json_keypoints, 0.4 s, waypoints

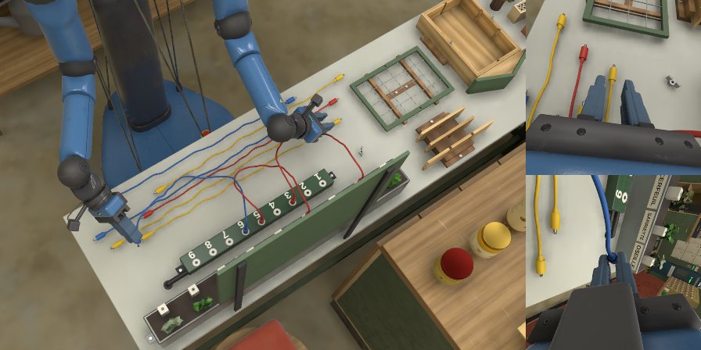R 507 -312 123, 74 19 -64, 53 41 74, 12. L 485 319 57, 0 76 -64, 100 0 0, 26. Base. Camera 997 -348 1620, -28 25 -93, 56 83 6
{"right": {"points": [417.7, -334.8, 199.5, 498.3, -318.3, 110.6, 515.6, -305.1, 134.7]}, "left": {"points": [485.1, 227.5, 133.9, 508.2, 319.2, 56.6, 462.7, 319.4, 56.6]}, "base": [0.0, 0.0, 0.000]}

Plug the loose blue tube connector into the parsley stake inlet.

{"right": {"points": [427.9, -287.8, 212.8, 515.9, -252.1, 138.7, 527.4, -252.2, 155.0]}, "left": {"points": [485.0, 227.6, 133.9, 508.2, 319.3, 56.6, 462.6, 319.5, 56.5]}, "base": [-0.1, 0.0, 0.000]}
